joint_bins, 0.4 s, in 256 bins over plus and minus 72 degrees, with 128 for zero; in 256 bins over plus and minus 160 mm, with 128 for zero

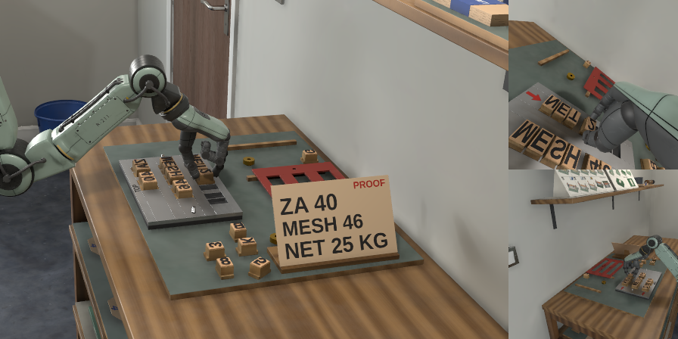R joints 24 8 124 6 -94 -7, 556 -162 60, 3 0 -100, 97 -24 3, 13, tips 20 33 148, 20 78 150, 8 54 76, -14 51 68. Torso joints 628. Base. Camera -223 -1646 819, 47 78 -41, 87 -50 5

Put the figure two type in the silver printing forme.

128 127 127 128 130 128 24 127 122 129 127 135 130 128 128 128 128 128 128 128 128 128 128
